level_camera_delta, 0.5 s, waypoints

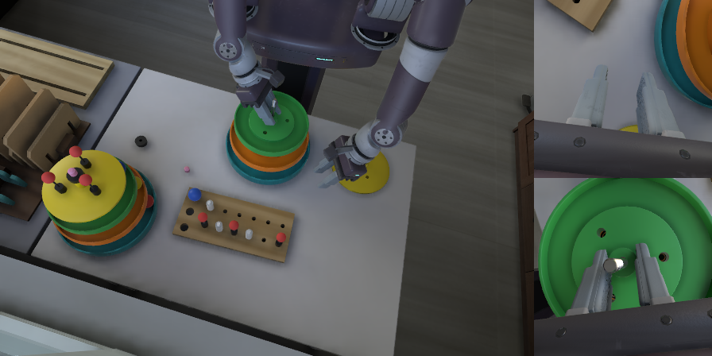R 69 724 527, 47 85 -21, -42 1 -91, 27. L 199 764 373, -42 91 -7, -18 0 98, 32. Base. Camera 887, 7 90 43, 100 -8 0

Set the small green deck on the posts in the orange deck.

R503506500500500499473 L500500500 B500500500
